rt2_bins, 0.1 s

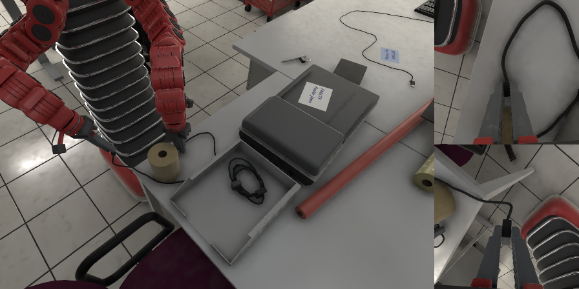R 398 -257 55, 19 36 -91, -82 -46 -35, 14. L 534 -75 20, -2 4 -100, 90 43 0, 9. Camera 981 -352 730, -42 43 -80, 69 72 2

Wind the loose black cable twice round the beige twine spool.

0 128 128 128 128 128 128 255 120 123 131 126 126 121 255
